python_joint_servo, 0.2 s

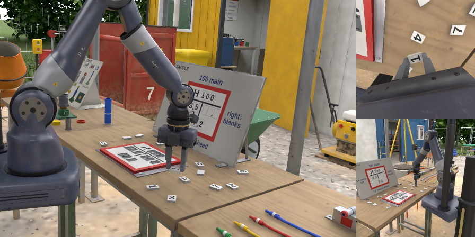R joints 4 38 101 -1 41 -55, 459 -27 61, 0 -1 -100, 78 -62 1, 35. Torso joints 516. Base. Camera 70 -1060 486, 34 91 -24, 94 -34 6
arm.servo_j([0.065, 0.661, 1.761, -0.010, 0.716, -0.955])
arm.gripper.move(0.035)
torso.move(0.516)
base.move(0.000, 0.000, 0.000)

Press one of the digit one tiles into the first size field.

arm.servo_j([-0.055, 0.661, 1.755, 0.007, 0.723, -0.447])
arm.gripper.move(0.000)
